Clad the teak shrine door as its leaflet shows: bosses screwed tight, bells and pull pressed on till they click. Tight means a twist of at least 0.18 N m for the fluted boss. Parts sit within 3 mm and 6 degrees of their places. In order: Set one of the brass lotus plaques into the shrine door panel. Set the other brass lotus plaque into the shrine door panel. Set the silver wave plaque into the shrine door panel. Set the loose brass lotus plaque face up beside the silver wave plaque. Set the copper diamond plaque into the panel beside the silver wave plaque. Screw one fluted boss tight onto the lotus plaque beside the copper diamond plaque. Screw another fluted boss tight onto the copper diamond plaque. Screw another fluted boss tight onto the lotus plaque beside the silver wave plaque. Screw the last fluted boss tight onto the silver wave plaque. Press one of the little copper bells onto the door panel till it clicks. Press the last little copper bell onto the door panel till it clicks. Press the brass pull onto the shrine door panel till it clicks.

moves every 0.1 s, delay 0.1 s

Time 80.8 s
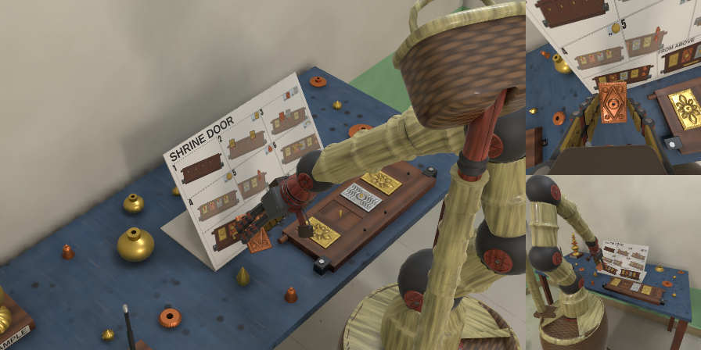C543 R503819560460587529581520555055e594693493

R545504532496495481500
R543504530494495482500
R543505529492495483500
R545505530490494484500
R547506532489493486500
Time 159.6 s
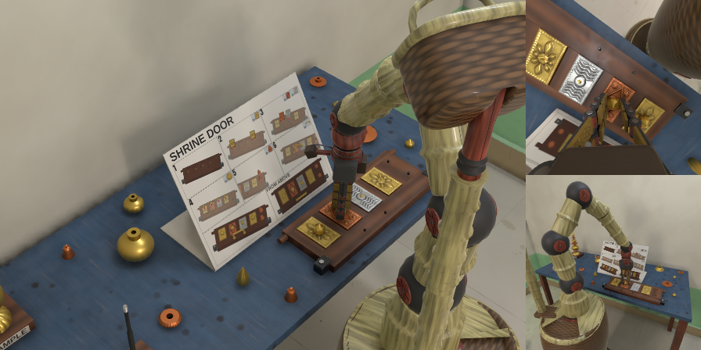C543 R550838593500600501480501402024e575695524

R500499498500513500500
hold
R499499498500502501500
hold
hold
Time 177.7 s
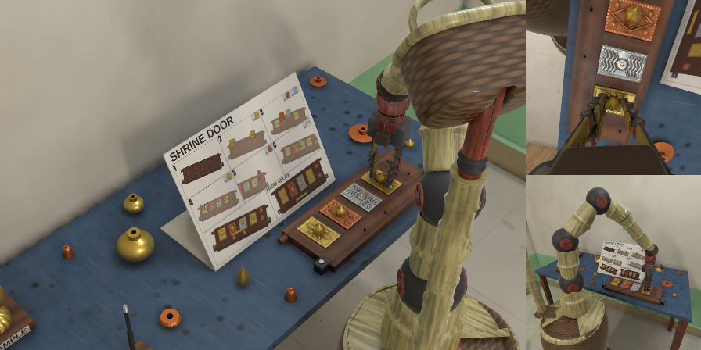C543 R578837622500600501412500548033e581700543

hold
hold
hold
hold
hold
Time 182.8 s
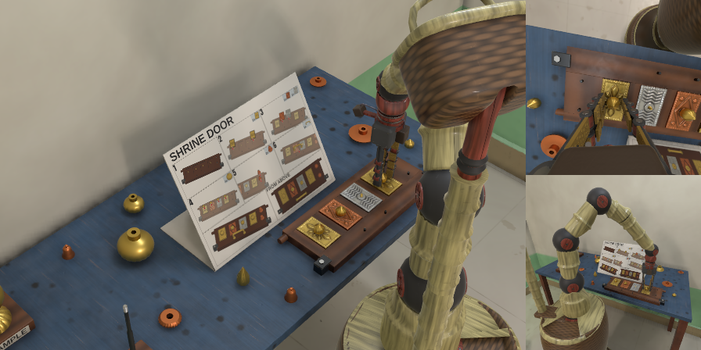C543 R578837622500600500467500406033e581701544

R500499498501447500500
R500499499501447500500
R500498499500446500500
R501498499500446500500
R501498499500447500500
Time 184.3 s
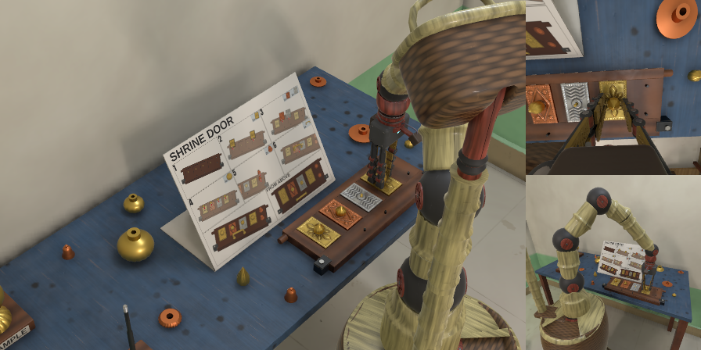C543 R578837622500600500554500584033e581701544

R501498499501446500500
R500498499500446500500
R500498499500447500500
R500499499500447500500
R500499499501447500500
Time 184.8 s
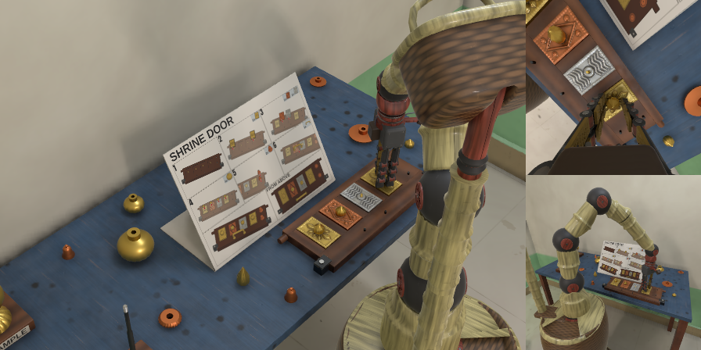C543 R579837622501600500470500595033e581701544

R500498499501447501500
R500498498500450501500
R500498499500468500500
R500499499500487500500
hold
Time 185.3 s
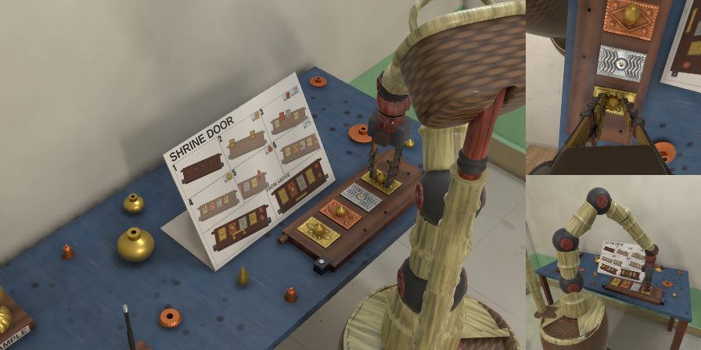C543 R578837622500600501412500548033e581701544

R501498498500500500481
hold
hold
hold
hold
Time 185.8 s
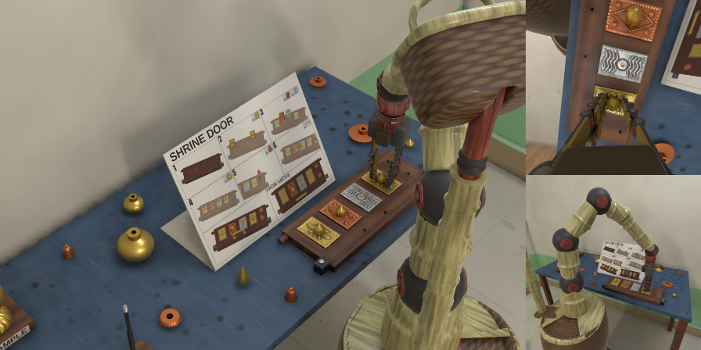C543 R578837622500600501412500547031e581701544

hold
hold
hold
hold
hold
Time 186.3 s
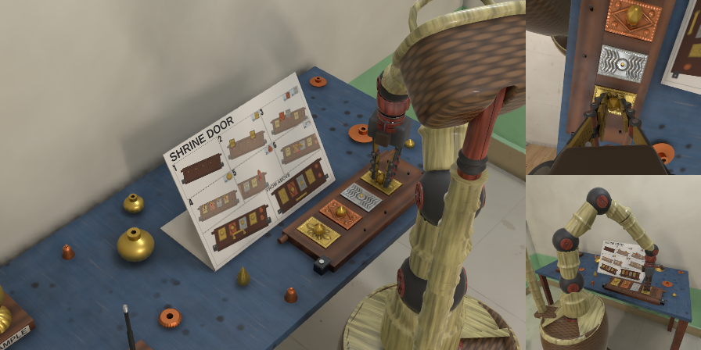C543 R578837622500600501412500547024e581701544

R500498499500504500500
R500499499500522500500
R500499499500541500500
R500499499500551500500
R500499499500553500500
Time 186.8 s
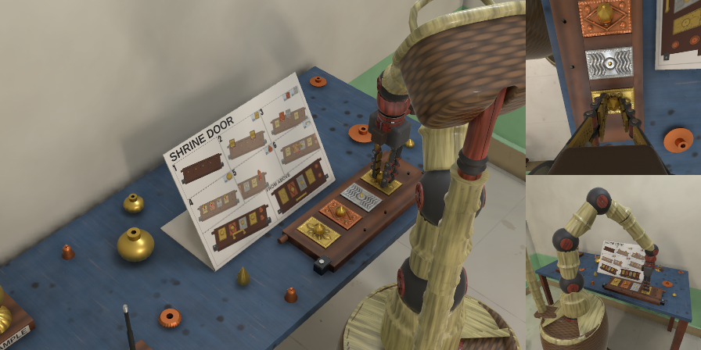C543 R578837622500600501437500578024e581701544

R500499499500554499500
R500499499500554499500
R500499499500553500500
R500499499500553500500
R500499498500554500500
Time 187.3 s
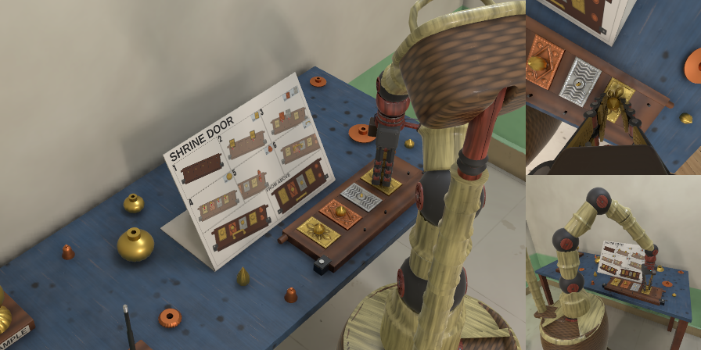C543 R578837622501600501528499596024e581700544

R500499498500554500500
R500499498500553500500
R500499498500553500500
R500499498500554500500
R500499498500554500500
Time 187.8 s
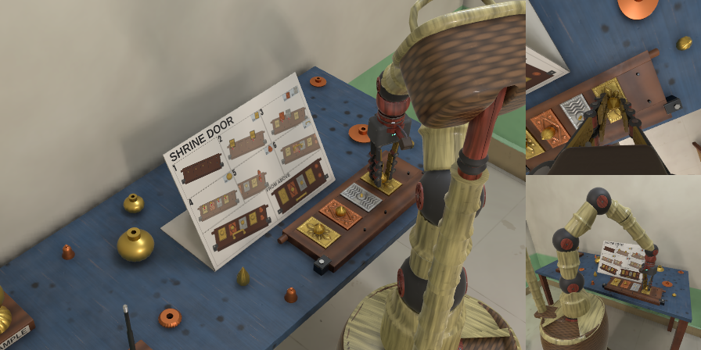C543 R579838622501600501595499531024e581700544

R499499498500553500500
R499499498500553500500
R499499499500554500500
R499499499500554500500
R499499499500553500500
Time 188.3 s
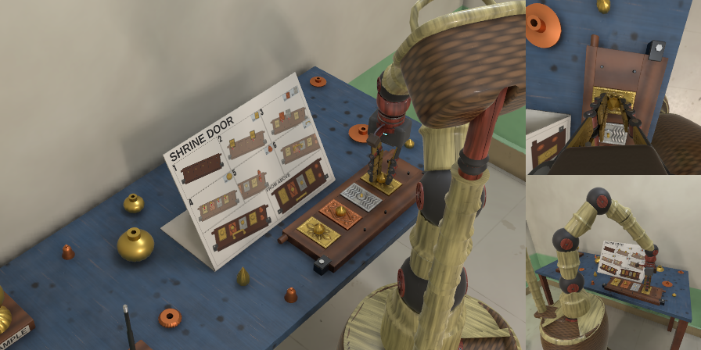C543 R579838622500600501579500438024e581700544

R499499499500553500500
R499499499499554500500
R499499499499554500500
R499499499500553500500
R499499499500553500500
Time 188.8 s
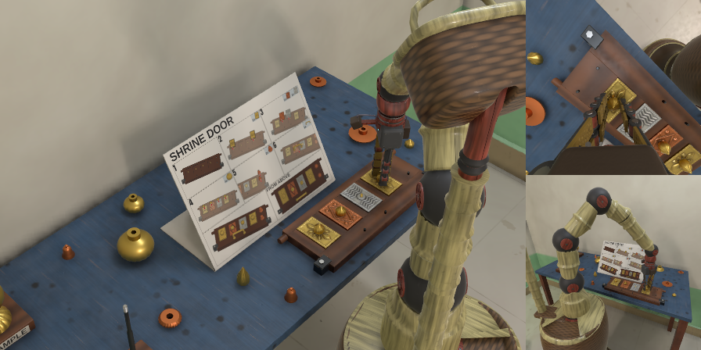C543 R579838622500600501484501401024e581700544

R499499499500554500500
R499499499500554500500
R500499499500554500500
R500499499500550500500
R500499499500532500500
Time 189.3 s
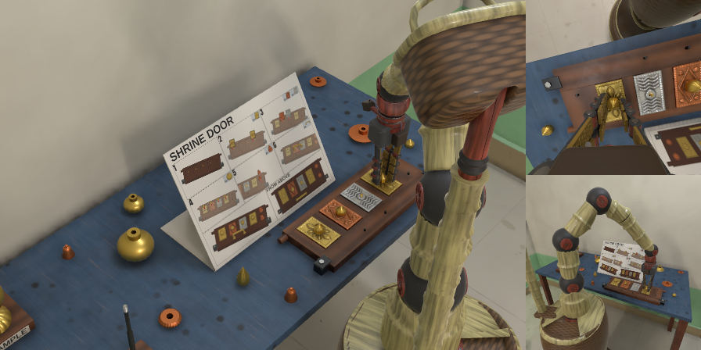C543 R578838622500600501410501456024e581700544

hold
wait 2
R500499499500500500510
R500499499500500500509
hold
hold
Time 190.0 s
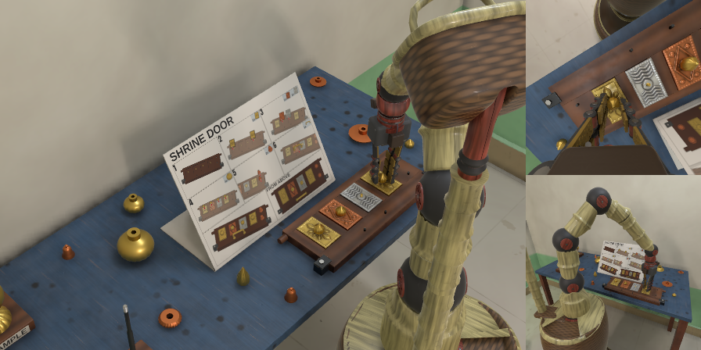C543 R578838622501600501406501466024e581700544

hold
hold
R500500499500489501500
R500500499500468501500
R500500499500452500500
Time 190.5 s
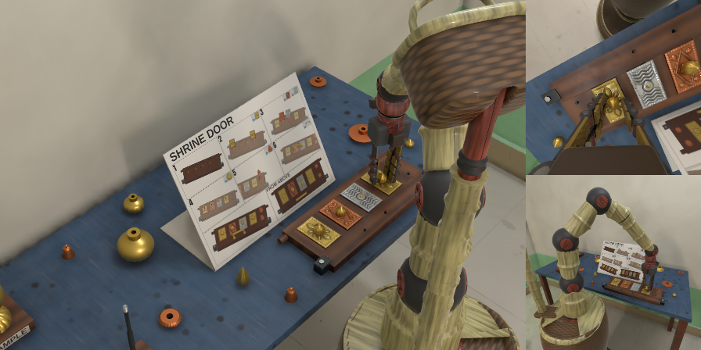C543 R578837622500600501411500455033e581700544

R500500499500447500500
R500500499500446500500
R500500499500446501500
R500500498500446501500
R500500498500447500500
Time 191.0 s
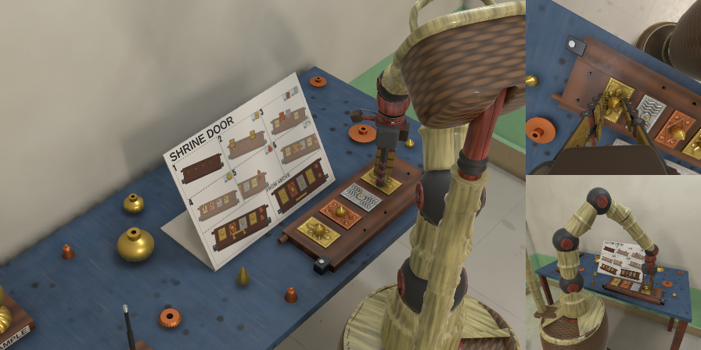C543 R578837622500600501485501401033e581701544

R500500498500447500500
R499500498500446501500
R500500498500446501500
R501500498500446500500
R501500500500447500500
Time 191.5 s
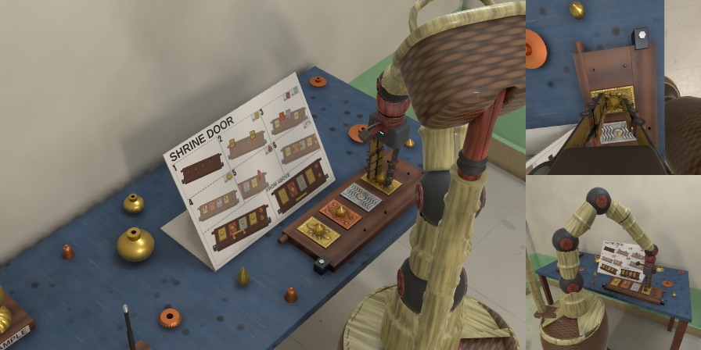C543 R578837622500600501580500440033e581701544

R501500500500447500500
R500500499500446500500
R500500498500446500500
R500500498500446500500
R501500498500447500500
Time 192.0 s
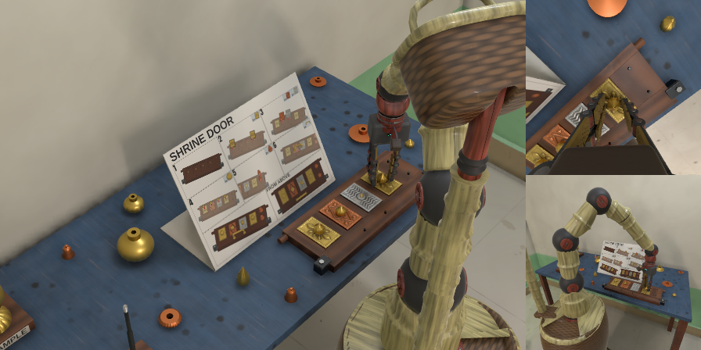C543 R578837622501600501598499522033e581701544

R501500498500447500500
R500500500500446500500
R500500500500446500500
R500500500500446500500
R501500498500446500500
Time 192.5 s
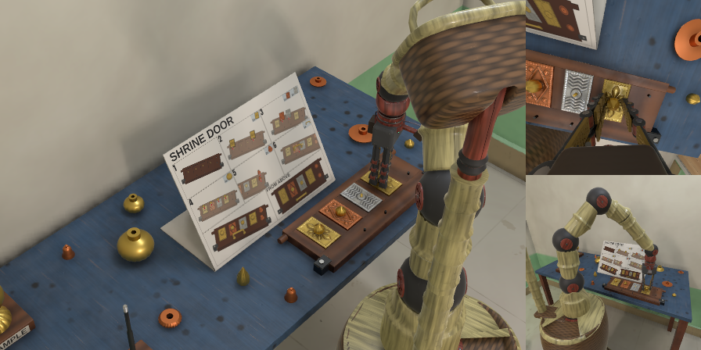C543 R578837622501600501537499593033e581701544

R500500498500446500500
R499500499500447500500
R500500499500447500500
R500500499500446501500
R500500498500446501500
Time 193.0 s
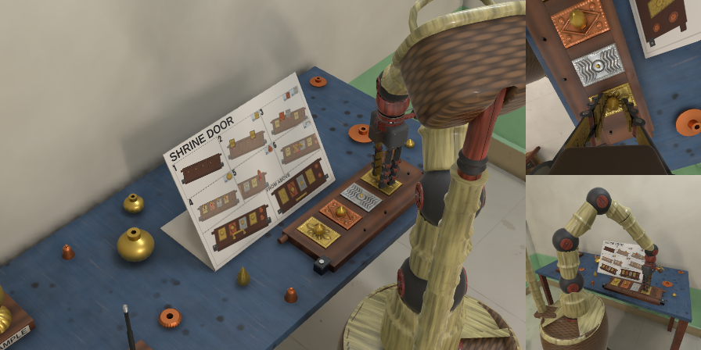C543 R578838622501600501444499583033e581701544

R500500499500458500481
R501500500500479500500
R501500500500494500500
hold
hold
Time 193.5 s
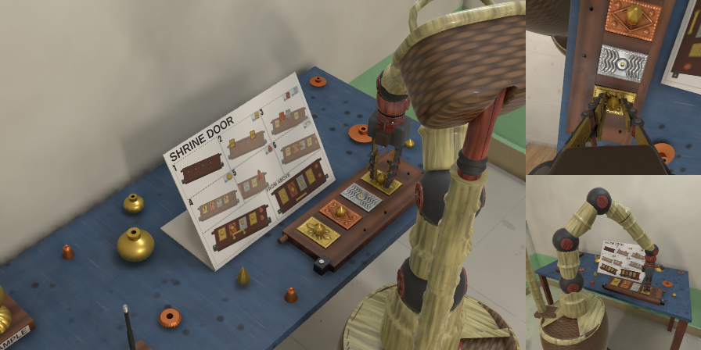C543 R578838622500600501412500547027e581701544

hold
hold
hold
R500499499500513500500
R500499498500535500500
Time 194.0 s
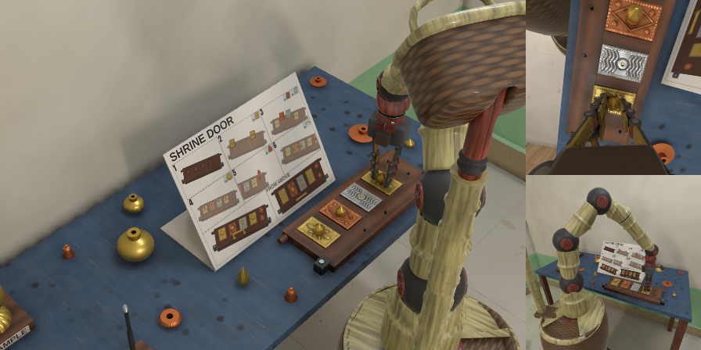C543 R579838622500600501412500548024e581701544

R500499498500551500500
R500499498500557500500
R500499498500558500500
R500499498500558500500
R500500498500558500500
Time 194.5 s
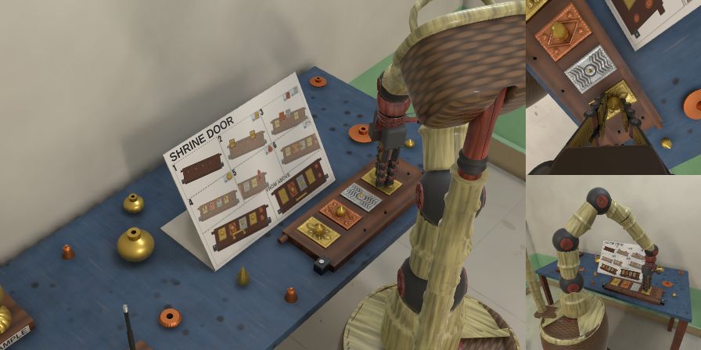C543 R579838622500600501485499599024e581700544

R500500498499558500500
R500500498499558500500
R499500498499558500500
R499500499499558500500
R499500499499558500500
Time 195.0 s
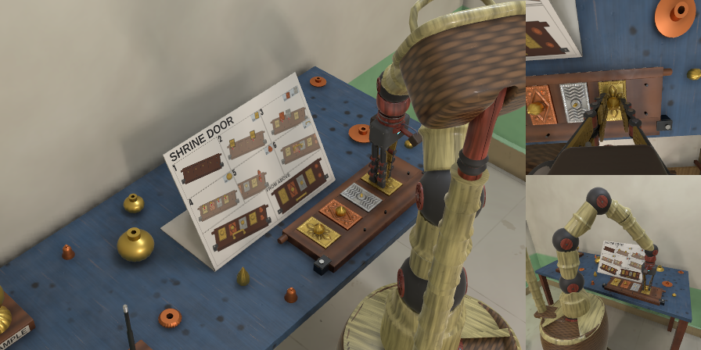C543 R579838622501600501577499564024e581700544

R499500499500558500500
R499500499500558500500
R500500498500558500500
R499500499499559500500
R499500499499559500500
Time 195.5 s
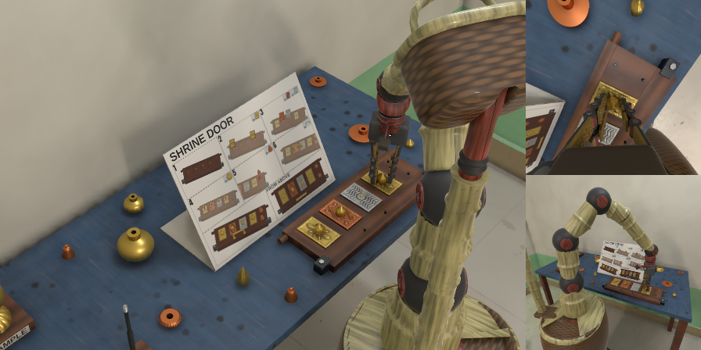C543 R579838622501600501594500467025e581700544

R499500499500559500500
R499500499500559500500
R500500499499559500500
R500500499500559500500
R500500499500558500500
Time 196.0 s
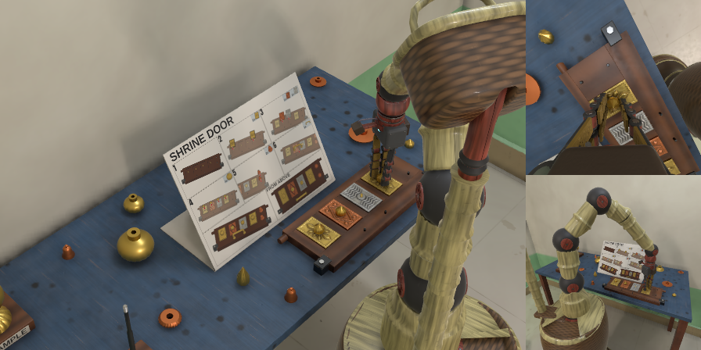C543 R578838622501600501520500402025e581701544

R500500499500546500500
R500500499500524500500
R500500499500508501500
hold
hold
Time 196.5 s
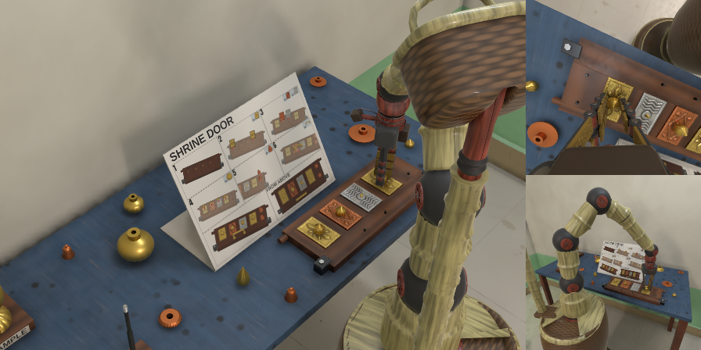C543 R578838622500600501469501405024e581700544

hold
R500500499500509500500
R500500499500518500500
R500500499500522500500
R500500499500520501500
R500500499500513501500
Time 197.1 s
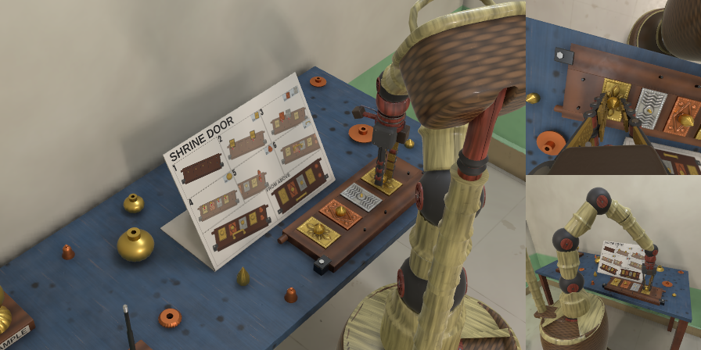C543 R578838622501600501452501412024e581700544

hold
hold
R500500499500502500512
hold
hold
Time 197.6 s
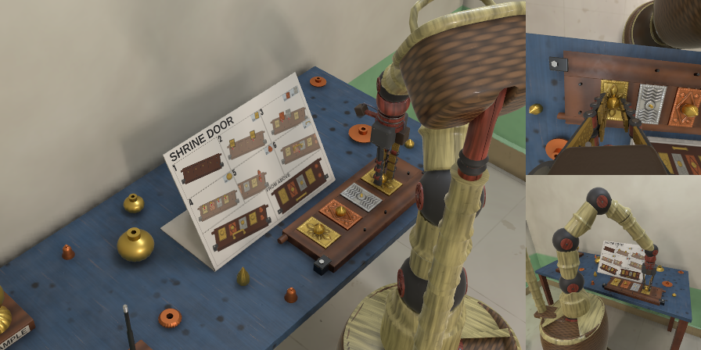C543 R578838622501600501442501418024e581701544

hold
hold
hold
hold
hold
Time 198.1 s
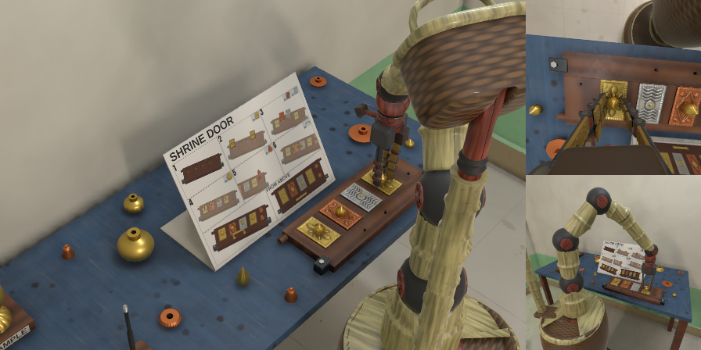C543 R578838622500600501442501419035e581700544

R500499499
R500490499
R501479501500496500504
R506469510500478501500
R513467521500459501500
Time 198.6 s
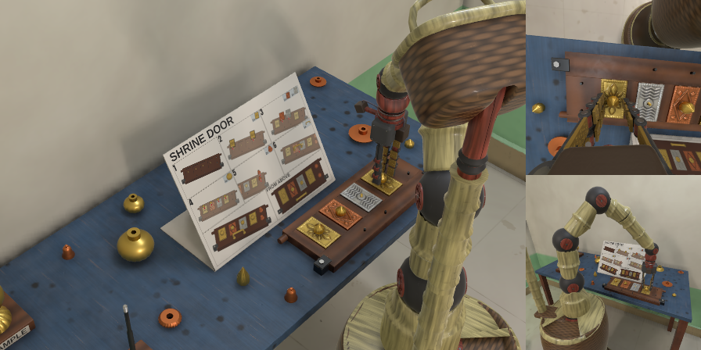C543 R578834622500600501443501418036e581699542

R519476532500448500500
R523488539500446500500
R525496541500445500500
R526498541501445501500
R525499541501446501500
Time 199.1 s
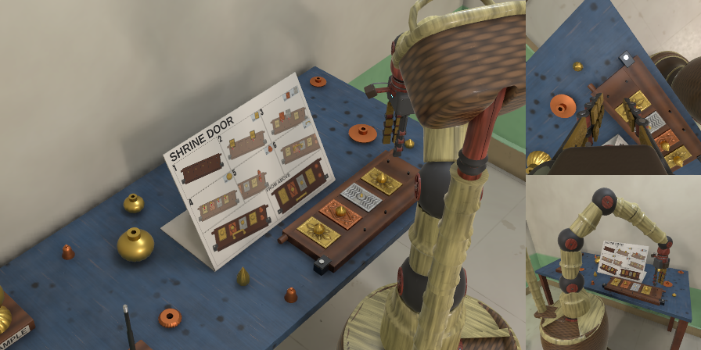C543 R588824639500600500526500404040e585702551

R524500540501447500500
R522502537501451500500
R519505531501456500500
R515508522502465500500
R510511514501473500500
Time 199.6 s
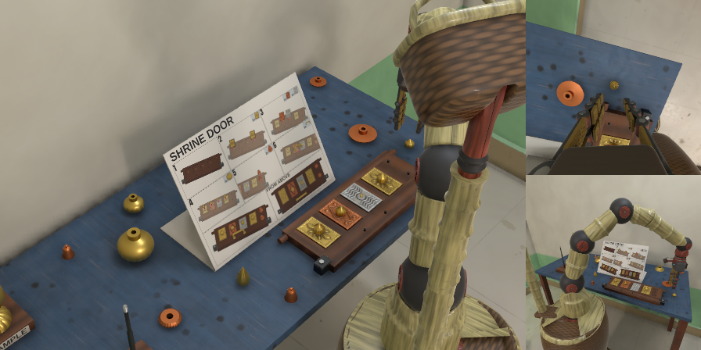C543 R601826661500600499595500468040e591713569

R505511506501483500500
R501509501501492500500
R500506498
R500503498
hold
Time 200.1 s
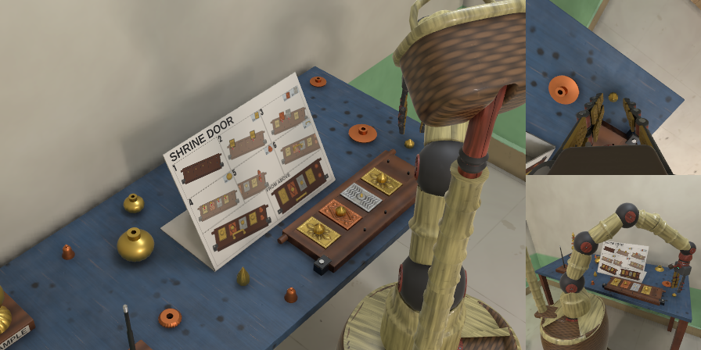C543 R603832664500600500599500489040e592716572

R500499499
hold
hold
R500506497
R500513496
R500520496
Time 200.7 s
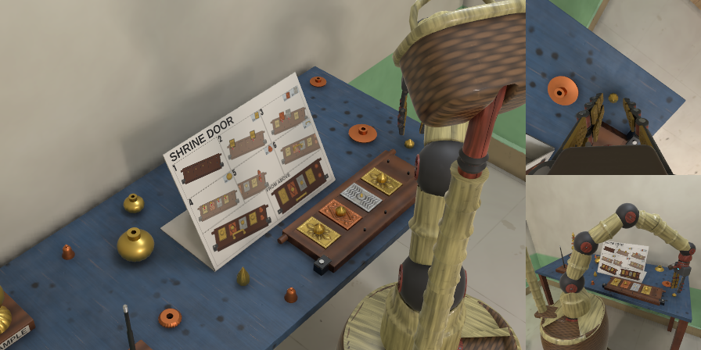C543 R603833664500600500599500488040e591716573

R500520498
R500517497
R500511498501500500474
R500506498
R500503499
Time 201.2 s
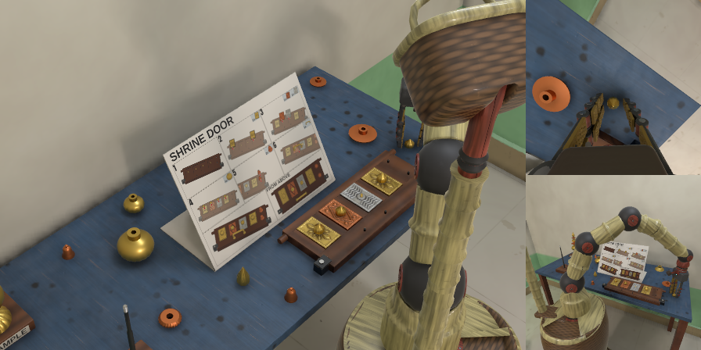C543 R603843663500600500599500488040e592719575

hold
R501499499
hold
hold
hold
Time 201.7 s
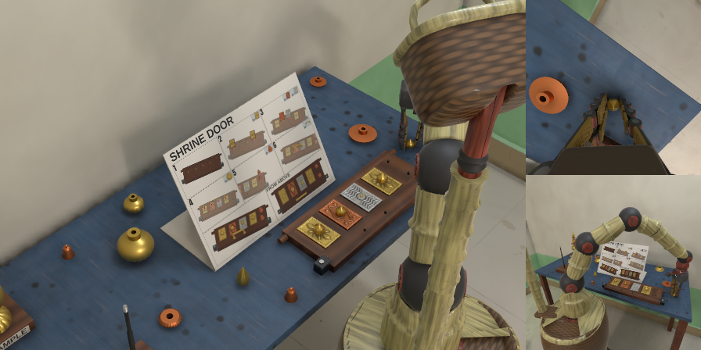C543 R603844663500600500599500488025e592720576

R500487498500494500500
R499475497500485500500
R495462493500468500500
R490459485500453500500
R484465475501446500500
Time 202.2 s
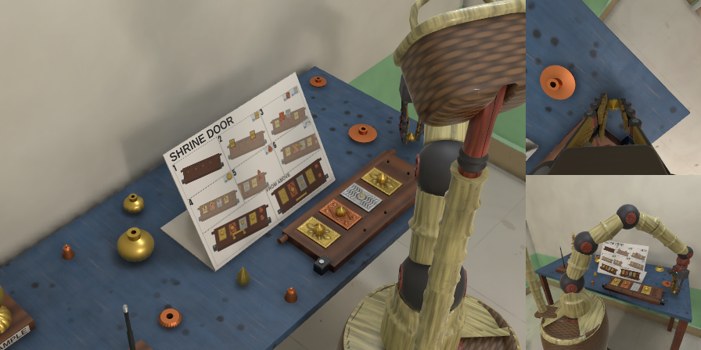C543 R602836662500600500599500512024e591716572

R478474466500445501500
R475484461500444501500
R474490460499444501500
R473494459500444500500
R473495459500444500500
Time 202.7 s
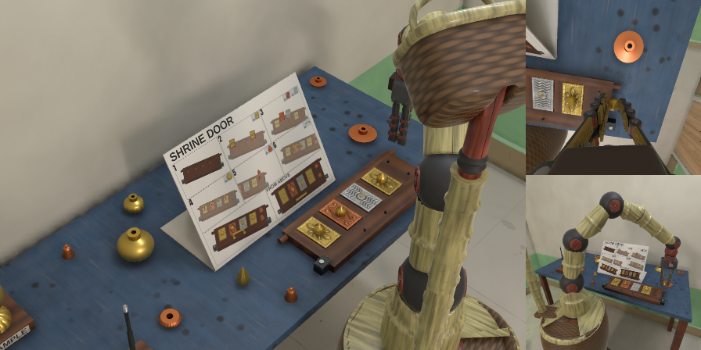C543 R590824645500600501543499590024e586704555

R473497459500444501500
R474498459499444501500
R473499459499444500500
R473499460500445500500
R475501462500448501500
